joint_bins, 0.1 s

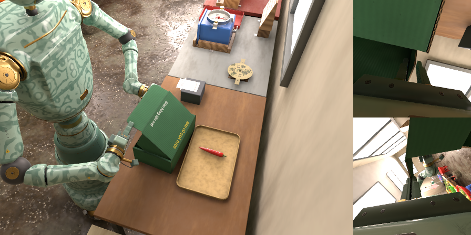R joints 30 43 -46 89 -53 69 -12, 423 -103 237, 1 100 3, -32 4 -95, 2. L joints 32 39 -78 103 -35 -71 124, 500 152 145, 99 -10 -12, 10 100 0, 22. Torso joints 403. Base. Camera 812 -713 1113, -20 62 -76, 95 31 1

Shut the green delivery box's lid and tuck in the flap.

127 128 129 128 126 128 122 0 123 131 127 135 127 123 129 52 128 128 128 128
